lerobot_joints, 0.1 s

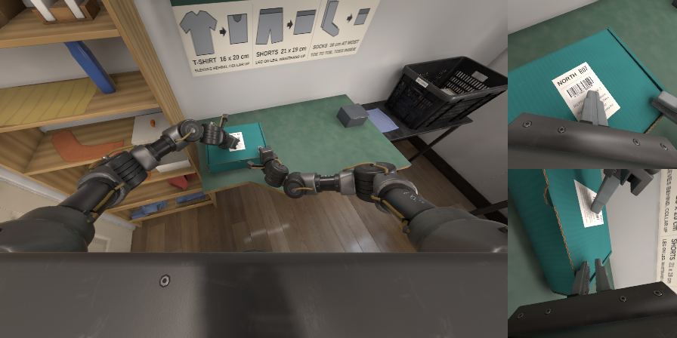R joints 51 18 -105 88 37 -52 -28, 621 -30 91, 88 25 -40, 38 11 92, 11. L joints 52 21 -63 75 -41 -33 71, 678 87 90, 53 -36 -76, -57 -82 -1, 0. Torso joints 829. Base. Head 0 57. Camera 119 0 712, 54 0 -84, 0 -100 0
{"right_j1.pos": 51.4, "right_j2.pos": 18.3, "right_j3.pos": -104.6, "right_j4.pos": 87.9, "right_j5.pos": 36.8, "right_j6.pos": -52.5, "right_j7.pos": -27.7, "right_grip.pos": 10, "left_j1.pos": 52.5, "left_j2.pos": 21.5, "left_j3.pos": -63.2, "left_j4.pos": 75.2, "left_j5.pos": -41.2, "left_j6.pos": -33.4, "left_j7.pos": 71.3, "left_grip.pos": 0, "t1.pos": 829.4, "forward.pos": 0.0, "left.pos": 0.0, "turn_left.pos": 0.0, "pan.pos": 0.0, "tilt.pos": 57.4}

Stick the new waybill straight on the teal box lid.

{"right_j1.pos": 51.3, "right_j2.pos": 18.2, "right_j3.pos": -104.3, "right_j4.pos": 87.6, "right_j5.pos": 35.9, "right_j6.pos": -52.4, "right_j7.pos": -27.2, "right_grip.pos": 11, "left_j1.pos": 51.2, "left_j2.pos": 22.3, "left_j3.pos": -63.0, "left_j4.pos": 78.8, "left_j5.pos": -41.7, "left_j6.pos": -35.4, "left_j7.pos": 72.8, "left_grip.pos": 0, "t1.pos": 829.2, "forward.pos": 0.0, "left.pos": 0.0, "turn_left.pos": 0.0, "pan.pos": 0.0, "tilt.pos": 57.4}
